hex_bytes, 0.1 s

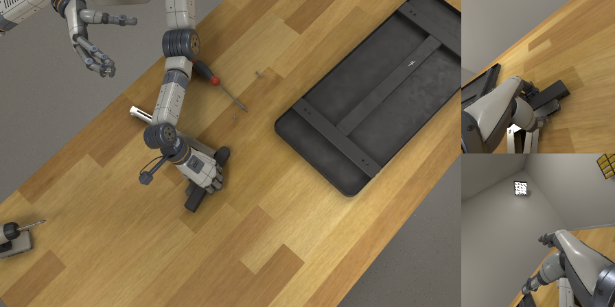R -247 779 512, 95 12 -30, -28 -14 -95, 96, tips 15 -12 123, 21 106 124, 4 106 125, -13 107 122, -28 104 102. L -118 1188 326, -1 100 -1, -87 -1 49, 42, tips 15 -18 124, 21 -74 125, 4 -75 125, -13 -75 122, -28 -76 110. Camera 1205, -3 94 33, 100 3 0

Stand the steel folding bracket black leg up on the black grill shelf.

800800800800800800000800800800800800800800800800800800800800800800800800800800800800BB08017E57ED8018417F67FE83D7F88008008007FF812800
